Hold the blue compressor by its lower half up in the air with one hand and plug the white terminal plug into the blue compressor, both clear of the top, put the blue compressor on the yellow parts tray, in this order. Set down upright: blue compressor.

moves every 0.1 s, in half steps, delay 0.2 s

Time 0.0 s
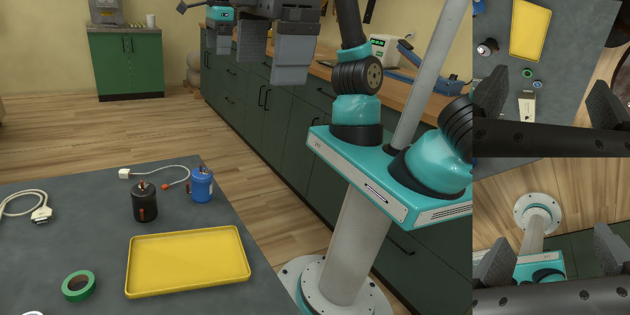C531 R490540466500600500468500595094 L509521337499600500532501405094

hold
R498502498 L501504504500504498500
R493506497 L500510510501508496500
R489510498 L500516518503514493500
R487510497500502500496 L499522523502520491500
R483514495 L498528531503526487500
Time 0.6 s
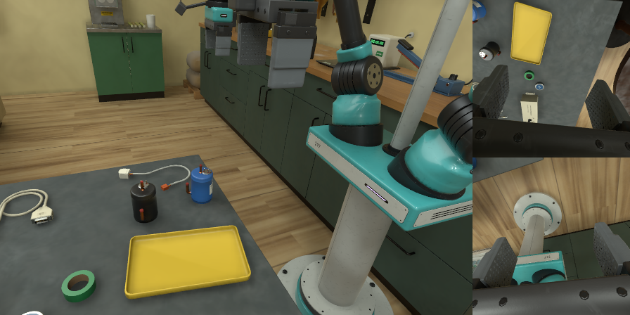C531 R489540466500600500468500595094 L509522338501600501528500404094

R476518493502502498497 L497534535503532485497
R470524492502504498500 L498536539501534484500
R465530491500504498497 L500538537501534484500
R461532490500504498500 L498536539501534484500
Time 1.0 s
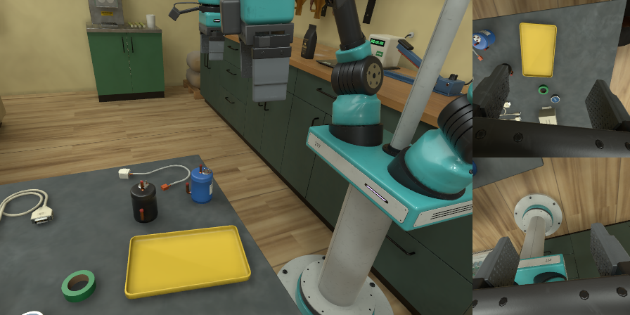C531 R485544465501600500470500595087 L508529345511599501507500400091

R460534486502504498497 L498538537499534484500
R461532488502504498500 L498536537497534484500
R459534488500504498497 L498536537496534482500
R459534488500504498500 L498536537494534483500
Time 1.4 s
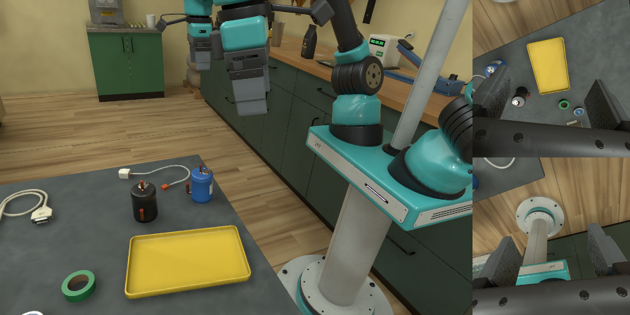C531 R476551462503600501473500596081 L508537353523597496481500402091

R460534486502504498497 L497536533495534485497
R459534488502504498500 L497536535495534485500
R459532488500504500496 L497536535493532487500
R459532488500504500500 L496536538491534488500
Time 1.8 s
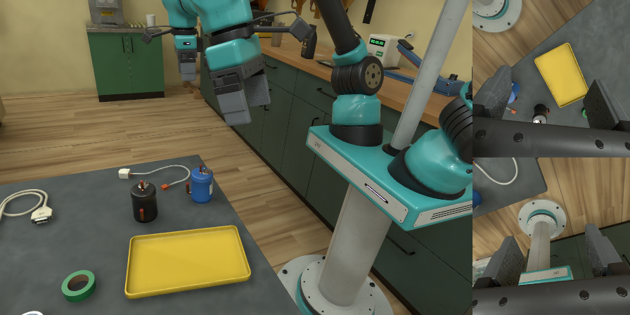C531 R467558459505600501476500597075 L507545361532593485456501410088

R461532488502504498497 L497534533491534488500
R461536488502504498500 L495536534489534488500
R461534488500504498497 L497536533489534488497
R459534488500504498500 L495536536487534488500
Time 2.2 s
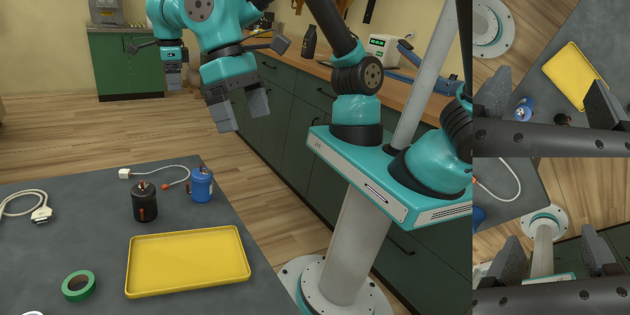C531 R459564457506600502478500598068 L507552368535589472437500422088

R459532488500504498497 L495536534488532490500
R461534488500506498500 L493536536488534490500
R461534488502506498497 L493536534486534491500
R459534488 L493534534486534493500
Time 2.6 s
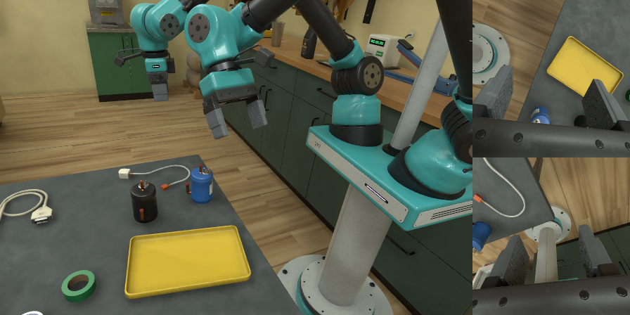C531 R449573454508600501482500598062 L505561376533582453418500443085

R458534486500504498497 L493534534487534495497
R461534488500504498500 L491534537485534495500
R462534485500504498497 L491536537485534495500
R464534483502504498500 L491534535485534497500
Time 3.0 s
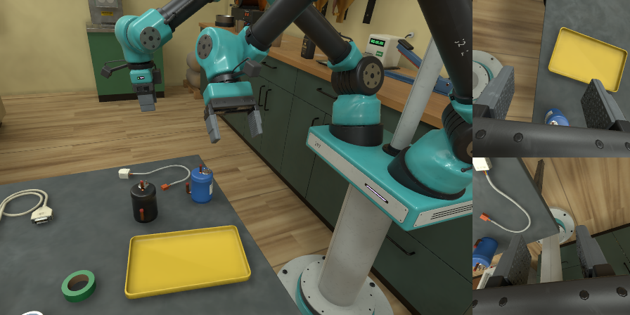C531 R440580451511599501485500599056 L504568384523574437406500466082

R463536481502504498497 L491536535483534497500
R465536481500504498500 L491536535484534499500
R469536478500506498500 L490534533484534499497
R472538473 L490534531484534499500
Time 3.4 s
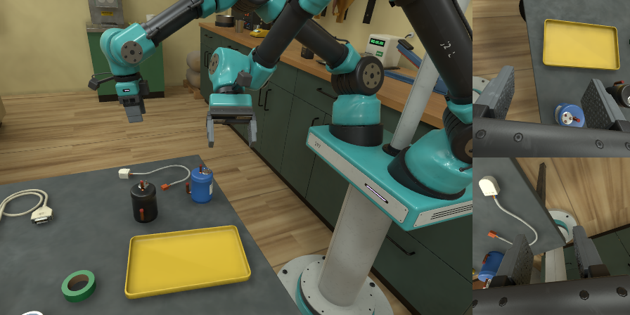C531 R432588448513599502488500599050 L502576392506565424400500492082

R475538468500504500496 L488536529484534501500
R479538466500504498500 L487536527486534503500
R482536463500504498500 L489534527487534505500
R490536461502504498500 L489534525485534505500
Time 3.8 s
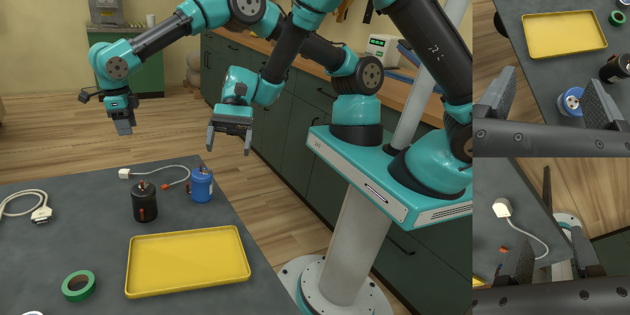C531 R426596442514599501492500600046 L499584399486555418402500517079

R495534458502504498500 L486534523485534505500
R499534457500504498500 L486534519485534507500
R504530458500504500497 L487534517485534507500
R506524460500502500500 L486534513488534509500
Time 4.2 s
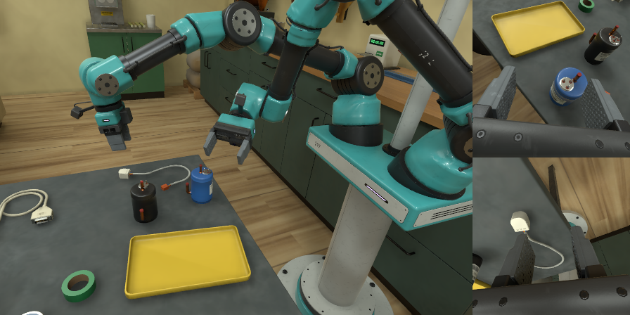C531 R424603433516599501495500600046 L496591404463545419409500542079

R509520463500502498500 L486534509488534509500
R508516472 L485532505488532511500
R508512478 L486530501490530510500
R507508482 L489522498491524508500
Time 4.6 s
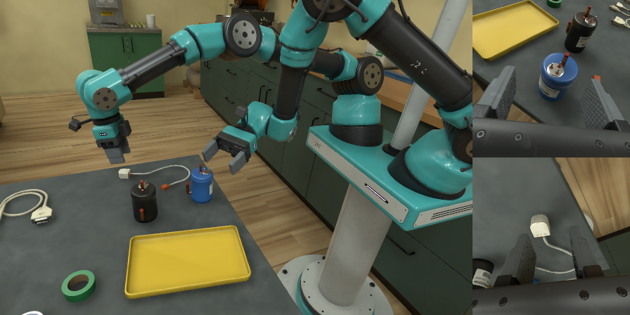C531 R426609425517599501497500600043 L493598407440533427423500563079

R504506489 L493514495495516505500
R501504496500502500500 L497508496498508502500
L498502498498504502500
L500500500
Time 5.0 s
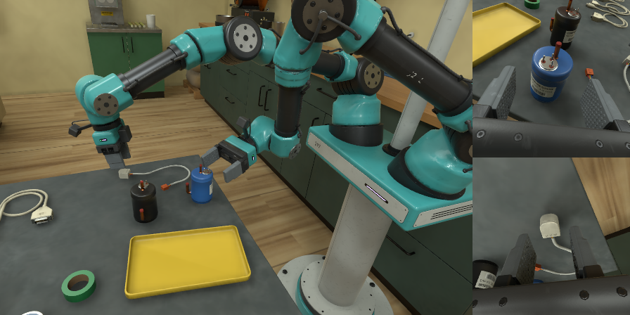C531 R427610421517599501497500600043 L491603407428527436433500575079

L500500500500500500500
hold
hold
R500504498 L495506495
R500512498 L489514488
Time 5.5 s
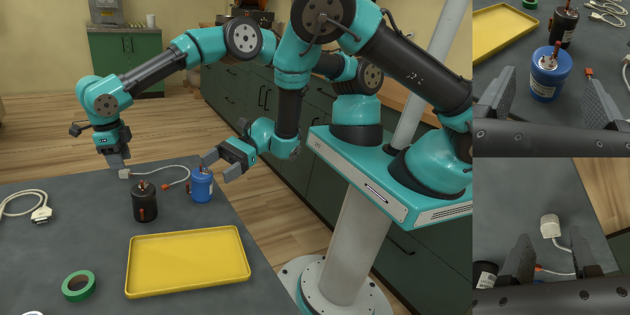C531 R427610421517599501498500600043 L491603407427526436434500575079

R500524500500498500500 L479528478
R498536500 L467542470
R498536498 L465544469
R500526500 L473528477
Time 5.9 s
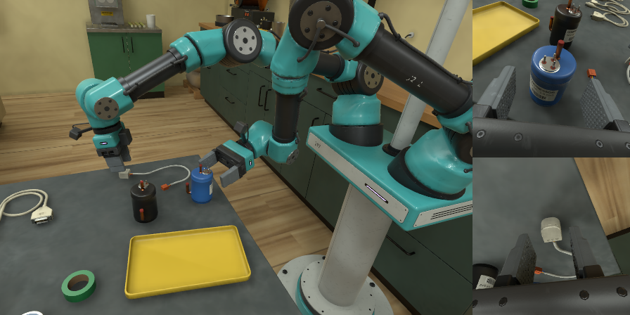C531 R427613421517599501497500600043 L489606404427526436434500575079

R500514500 L485514487
hold
R500502500
R500500502500500498460 L500500500500500500460
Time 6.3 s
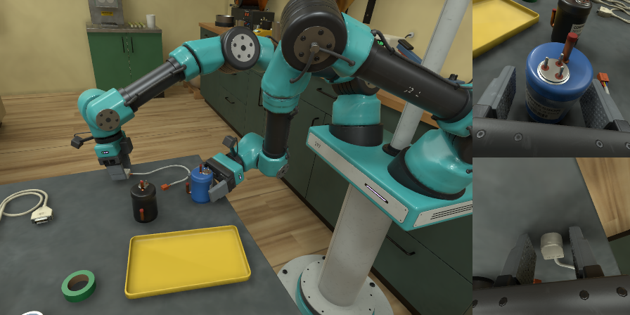C531 R427619421517599501497500600043 L483612399428526436434500575079

R500500500500500498460 L498500500500500500460
R500500500500500500460 L500500500500500500460
L500500500500500500460
L500500500500500500460
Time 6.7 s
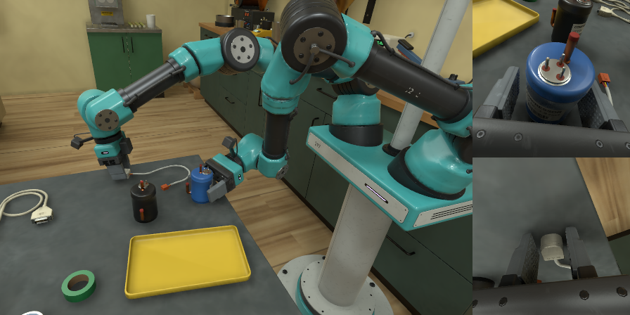C531 R427619421518598501497500600031 L483613399427526436434500575067

L500500500500500500490
L500500500500500500490
L500500500500500500490
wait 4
R502488500 L500492500
R504472499500498500500 L498480500500498500500
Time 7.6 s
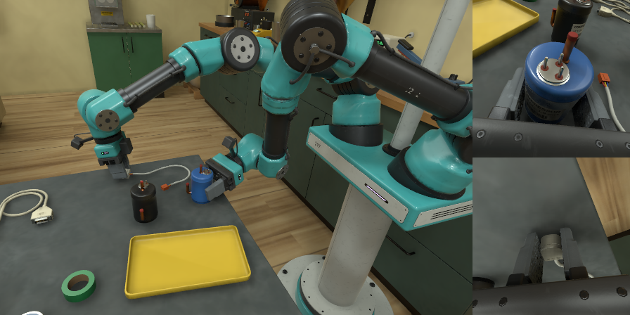C531 R427619421518598501497500600024 L483613399427526436434500575055

R506448499500496500500 L490460502
R505426497500494500500 L481448506500496500500
R509408496500494500500 L464440516500494500500
R514400497500494500500 L448440523500494500500
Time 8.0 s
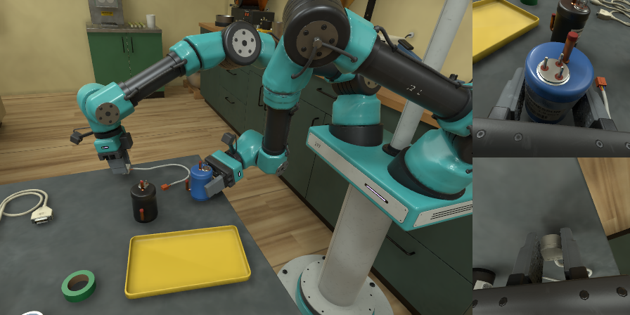C531 R427613421518598501495500600024 L482609399428526436433500575055

R516396501500492500500 L436448528500494502500
R524398499500490498500 L428456529498492502500
R533402501500488498500 L427460530498492500500
R542406504500484500500 L428462529500494500500
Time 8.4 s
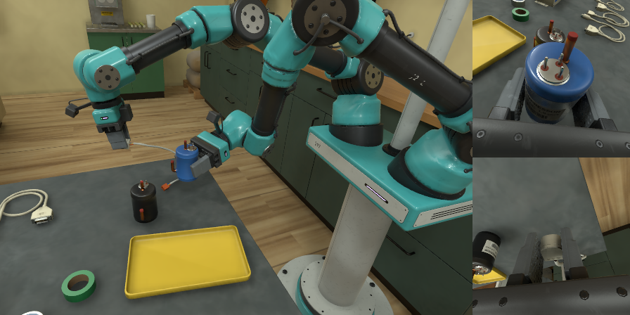C531 R430592420517599502490500600024 L471597403431527432430500571055

R554412505500482500500 L438466525500494502500
R564424501500482498500 L450472523498496502500
R565450480500484498500 L464478516498498500500
R556478464502486498500 L480486510498498500500
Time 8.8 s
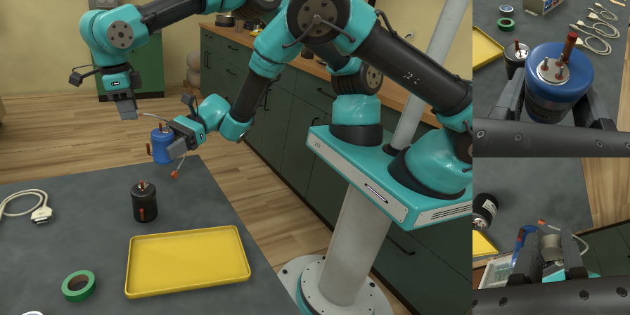C531 R439572421517599503479500598024 L456590409435527429426500567055

R539496463502490500500 L491494504
R523502473500496500500
R509502486
hold
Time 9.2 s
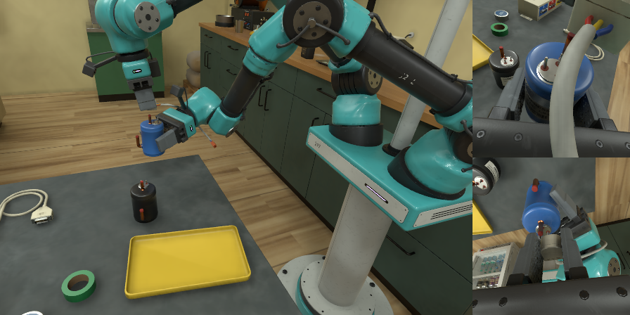C531 R451565415517598506469500595024 L451587411436526427425500566055

hold
hold
hold
hold
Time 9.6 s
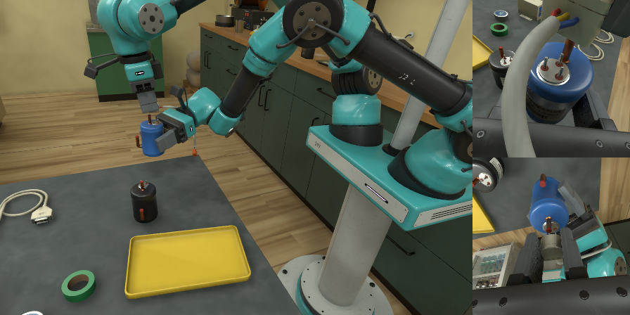C531 R452565414517598505469500595024 L451587411436526427425500566055

hold
hold
hold
hold
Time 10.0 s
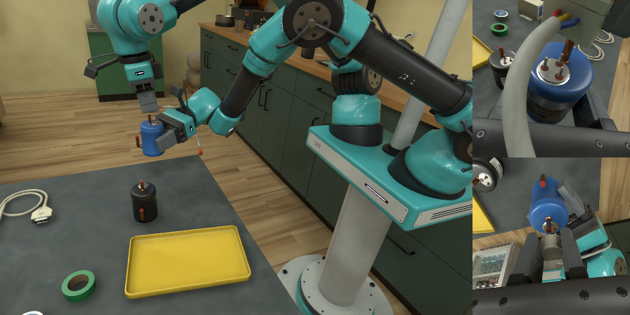C531 R452565414517598505469500595024 L451587411436526427425500566055

hold
hold
hold
hold
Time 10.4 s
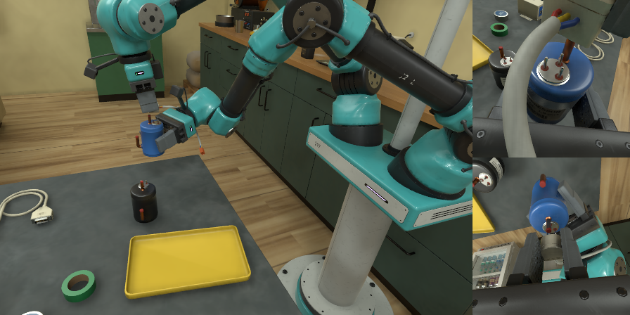C531 R452565414517598505469500595024 L451587411436526427425500566055

hold
hold
hold
hold
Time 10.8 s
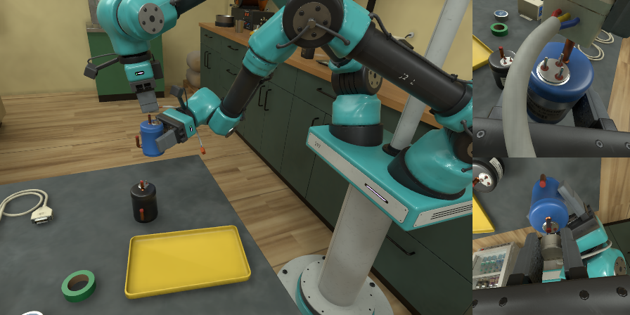C531 R452565414517598505469500595024 L451587411436526427425500566055

hold
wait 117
R508502500
R515504503
R515508503
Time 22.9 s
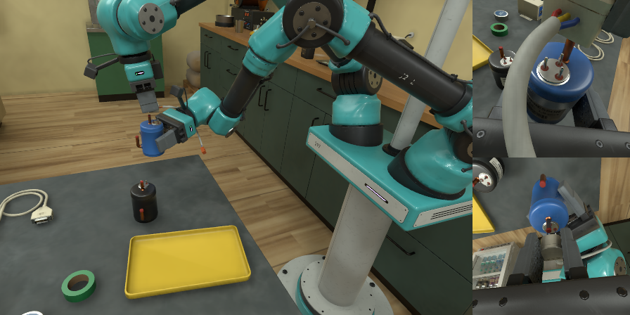C531 R452565414517598505469500595024 L451587411436526427425500566055

R509510502498500498500
R504512499
R500512500
R500512500
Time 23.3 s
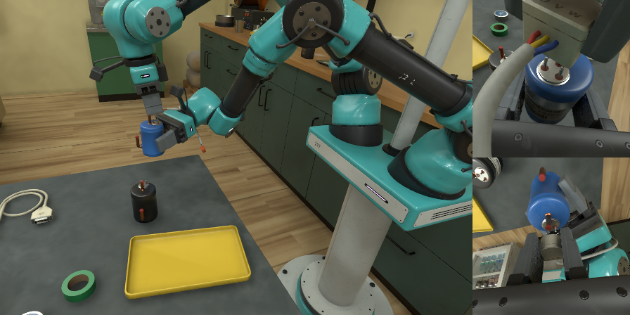C531 R455567414517598505469500595024 L451587411436526427425500566055

R498510500
R498508498
R500506500
R500506500
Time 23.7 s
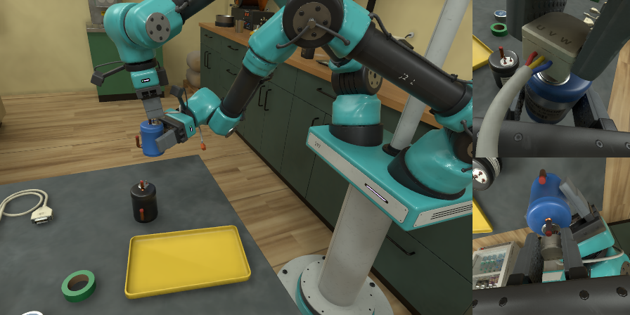C531 R455569414518598504469501595024 L451587411436526427425500566055

R500508500
R500514500
R500520500
R500518500489500496500
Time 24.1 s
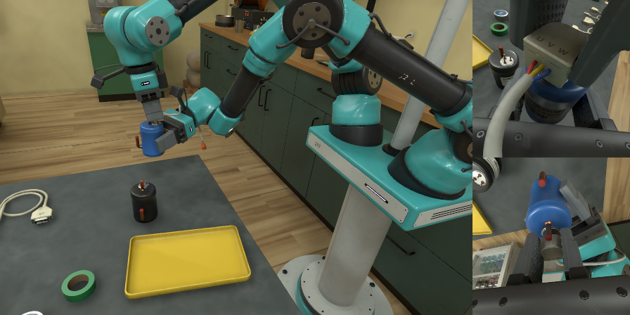C531 R455571414518598504469501595024 L451587411436526427425500566055

R500512500482500493500 L500490502
R500510500496500499500
R500512498515500505500
R502512498524500509500
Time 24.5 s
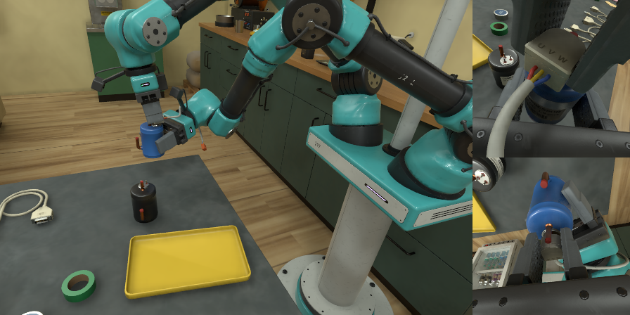C531 R455572414520598498469509595024 L451588411436526427425501566055

R500512498522500508500
R500512500504500501500
R500512500485500495500
R500512502476500493500
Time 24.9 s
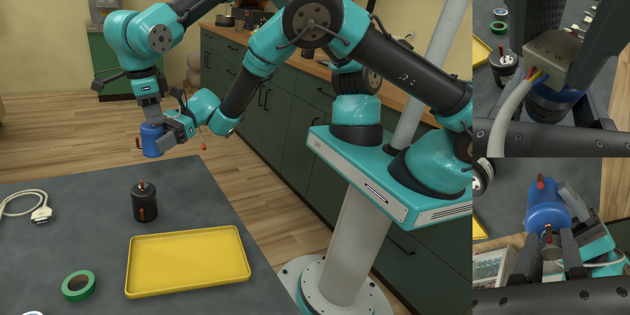C531 R455572414516598511468494595024 L451587411436526428425500566055

R500512500478500492500
R500512500496500499500
R502512500515500505500
R502512498524500509500
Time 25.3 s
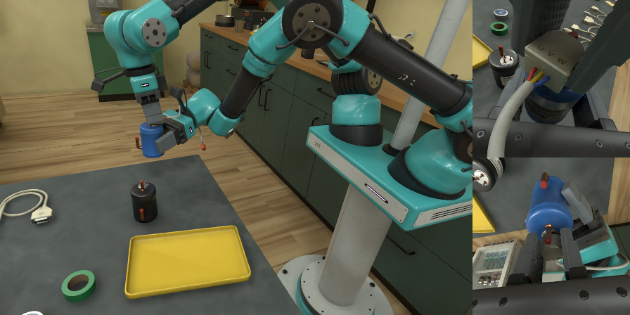C531 R455573414520598498469508595024 L451587411436526427425501566055

R502512498522500508500
R500512500504500501500
R500512500485500495500
R500514502476500491500
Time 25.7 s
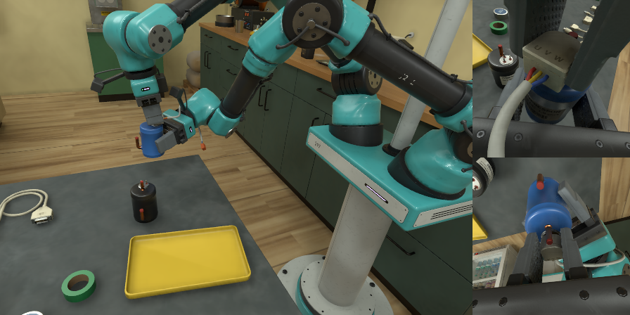C531 R455573414516598512468494595024 L451587411436526428425500566055

R500514500478500492500
R500514500496500499500
R502512500513500505500
R502512498524500507500
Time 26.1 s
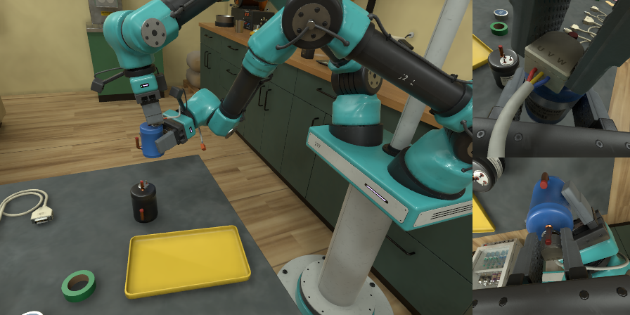C531 R455573414521598499469508595024 L451588411436526427425501566055

R502514498524500507500
R500514498505500503500
R500514502485500495500
R500514502476500491500
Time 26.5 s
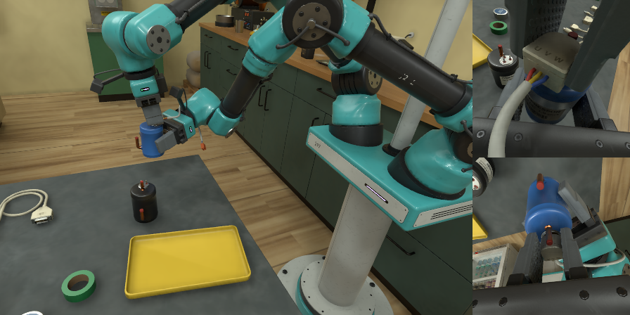C531 R455573414516598512468494595024 L451587411436527428425500566055

R500514500476500493500
R500514500496500499500
R502514500515500505500
R502514498524500509500
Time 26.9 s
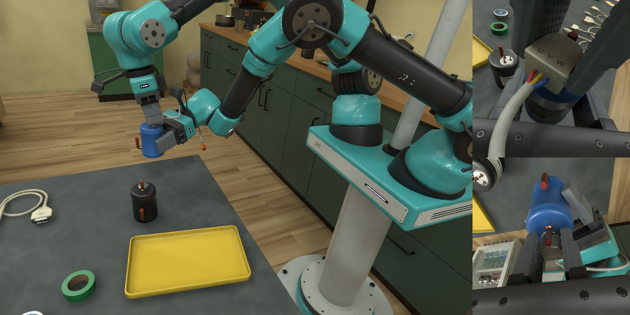C531 R455573414521598498469508595024 L451587411436526427425501566055

R502514500522500508500
R500514500504500501500
R500512500485500495500
R500514502476500493500
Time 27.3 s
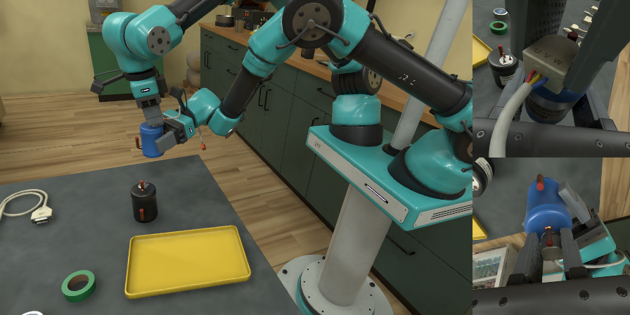C531 R455573414516598512468494595024 L451587411436527428425499566055

R500514502478500492500
R500514500493500497500
R502514498511500504500
R502512498520500508500
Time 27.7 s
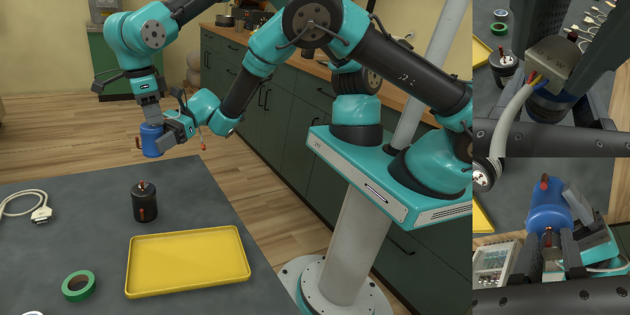C531 R455573414521598499468508595024 L451587411436526427425501566055

R502514500518500507500
R500514500500500498500
R500514500482500493500
R500512500494500499500
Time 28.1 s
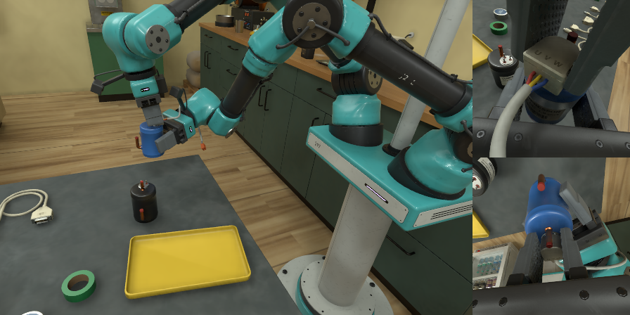C531 R455573414517598509468497595024 L451587411436526428425500566055

R502512500511500504500
R502512498507500503500
R500510500494500499500
R500502502
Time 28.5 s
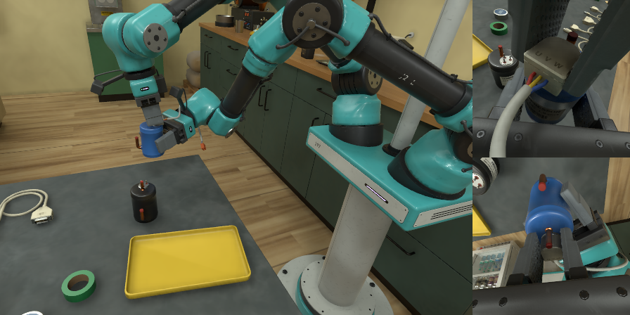C531 R455574414519598507468500595024 L451587411436526428425500566055

R502494502500500500500
hold
R502500500
hold
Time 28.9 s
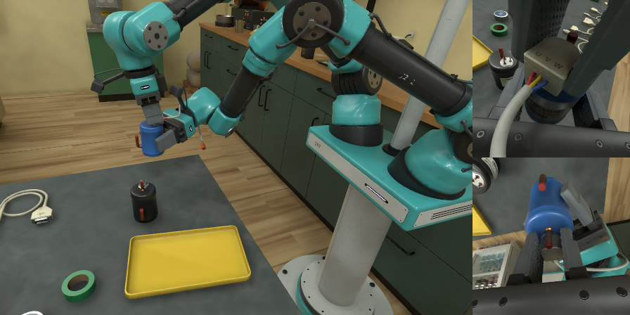C531 R455573414519598505468501595024 L451586411436526427425500566055

hold
R500500500500500500520
hold
R500498500
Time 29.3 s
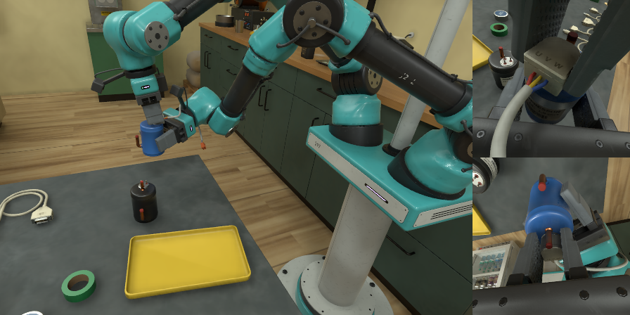C531 R455573414519598505468501595024 L451586411436526427425500566055

hold
R500498500
R493490497
R485476497 L502498498
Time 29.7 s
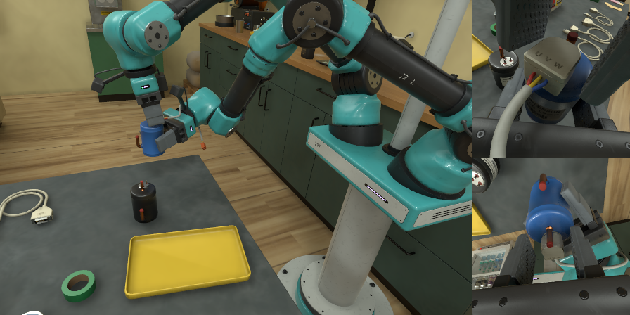C531 R455572414519598505468501595044 L451587411436526427425500566055

R471456506 L508498488500496500500
R457440519 L517498476500490500500
R447434540 L533498454500482500500
R442436555 L550496434500474502500
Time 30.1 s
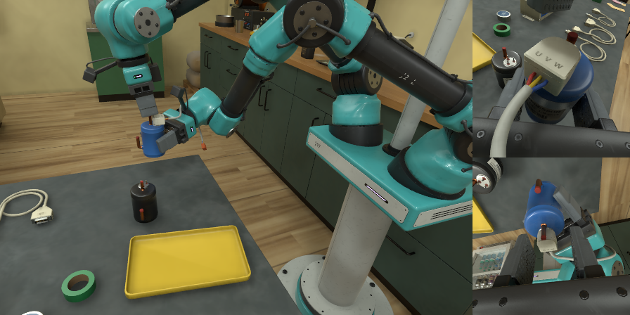C531 R450565415519598505468501595044 L452587409438526426423500564055

R445440559 L561496420500468502500
R450448555 L567496410498464500500
R465464540 L569498408498464498500
R478480523 L567496408500464500500
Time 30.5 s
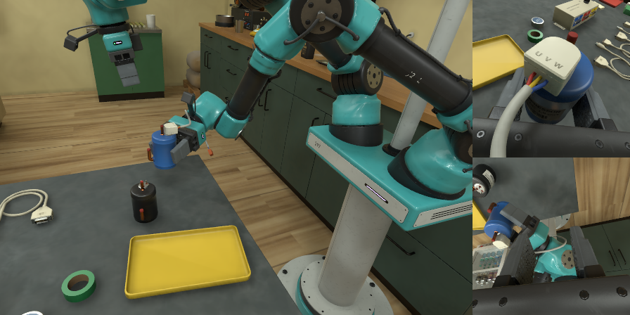C531 R440553425519598505468501595044 L461587397451526417414499551055

R490490510 L569498408500462500500
L569498410498462500500
L568506412498464500500
L562520414500466500500
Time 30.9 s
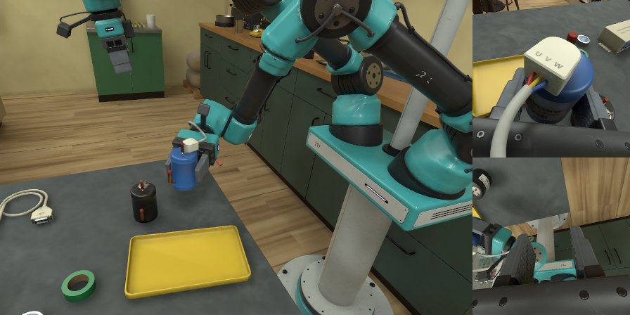C531 R434547431519598505468501595044 L478587375478526406403500522055

L543550430500474500500
L524578448500484500500
L506590470
L496586482
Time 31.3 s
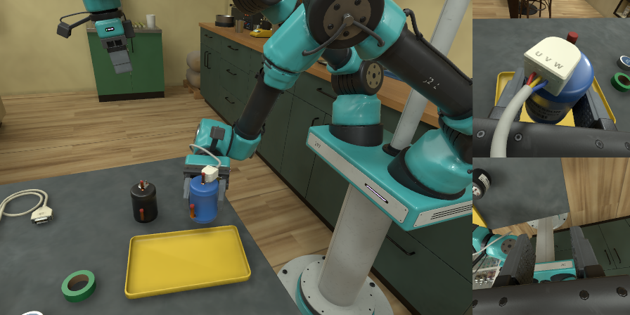C531 R434548431519598505468501595044 L489595358499526403400500501055

L494562491
L497536495
L500516498
L500504500
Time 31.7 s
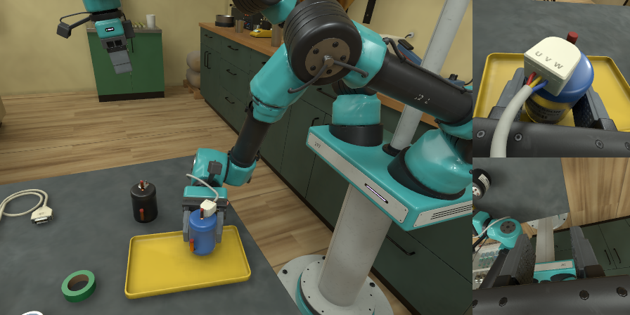C531 R434548431519598505468501595044 L489610354501526403400500499055

hold
hold
L500504500500500500529
hold
hold
